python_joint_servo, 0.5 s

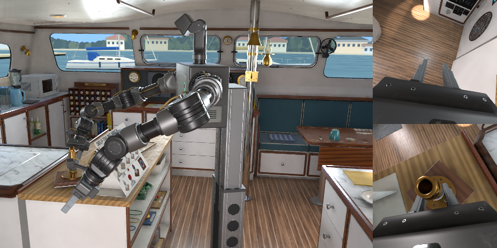R joints 64 29 -75 60 -51 1 -130, 674 -186 105, 28 50 -82, 88 -48 0, 39. L joints 86 71 -113 96 -24 -12 -81, 591 499 191, 63 -11 -77, -17 -99 0, 37. Torso joints 932. Camera 404 1560 707, -18 -96 -23, -98 18 1
right.servo_j([1.111, 0.505, -1.311, 1.048, -0.892, 0.025, -2.269])
right.gripper.move(0.039)
left.servo_j([1.507, 1.245, -1.974, 1.682, -0.420, -0.218, -1.421])
left.gripper.move(0.037)
torso.move(0.932)

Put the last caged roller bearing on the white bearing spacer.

right.servo_j([1.109, 0.518, -1.297, 1.066, -0.911, 0.017, -2.266])
right.gripper.move(0.056)
